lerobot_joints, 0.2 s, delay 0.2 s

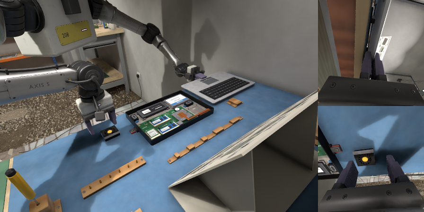R joints 58 71 -85 132 65 -79 101, 338 -305 67, 0 0 -100, -61 -80 -1, 66. L joints 53 42 -94 69 -121 -36 101, 639 231 12, 75 -66 0, 0 0 100, 5. Torso joints 300. Base. Camera 659 -672 406, -26 80 -54, 96 26 -7
{"right_j1.pos": 58.5, "right_j2.pos": 70.6, "right_j3.pos": -85.2, "right_j4.pos": 132.4, "right_j5.pos": 65.2, "right_j6.pos": -78.6, "right_j7.pos": 101.1, "right_grip.pos": 70, "left_j1.pos": 52.9, "left_j2.pos": 42.0, "left_j3.pos": -93.7, "left_j4.pos": 68.6, "left_j5.pos": -121.2, "left_j6.pos": -36.5, "left_j7.pos": 100.6, "left_grip.pos": 5, "t1.pos": 300.5, "forward.pos": 0.0, "left.pos": 0.0, "turn_left.pos": 0.0}

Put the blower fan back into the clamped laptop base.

{"right_j1.pos": 55.8, "right_j2.pos": 65.4, "right_j3.pos": -86.2, "right_j4.pos": 130.8, "right_j5.pos": 61.1, "right_j6.pos": -78.7, "right_j7.pos": 108.1, "right_grip.pos": 70, "left_j1.pos": 52.8, "left_j2.pos": 42.0, "left_j3.pos": -93.6, "left_j4.pos": 68.5, "left_j5.pos": -121.2, "left_j6.pos": -36.7, "left_j7.pos": 100.4, "left_grip.pos": 0, "t1.pos": 300.5, "forward.pos": -0.1, "left.pos": 0.2, "turn_left.pos": 0.0}
